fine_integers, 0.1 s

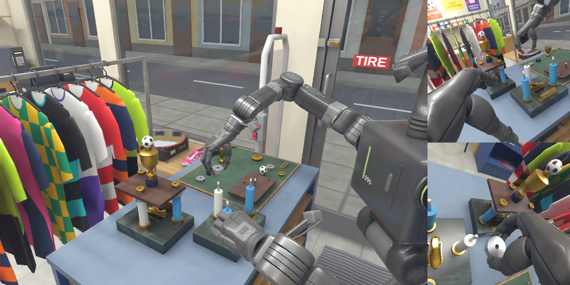R 521 -180 1128, 0 0 -100, 96 28 0, 33, tips 15 22 124, 24 70 126, 6 70 125, -10 43 56, -22 42 51. L 476 174 1138, -10 -56 -82, -64 67 -38, 96, tips 15 12 123, 21 -106 124, 4 -106 125, -13 -107 122, -28 -104 102. Base. Camera 563 691 1606, -3 -91 -40, -100 3 0
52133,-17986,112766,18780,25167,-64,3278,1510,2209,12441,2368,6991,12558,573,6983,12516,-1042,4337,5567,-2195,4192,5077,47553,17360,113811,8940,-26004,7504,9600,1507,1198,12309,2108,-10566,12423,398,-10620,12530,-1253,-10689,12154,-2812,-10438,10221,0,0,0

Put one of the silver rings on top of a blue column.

51245,-11999,113559,18452,25415,-79,1782,1692,4207,11939,2226,5927,12321,561,6031,12221,-1061,4371,5540,-2124,4104,5164,47540,17420,113787,8942,-26011,7504,9600,1507,1198,12309,2108,-10566,12424,398,-10620,12530,-1253,-10689,12154,-2813,-10438,10222,3,-5,-1
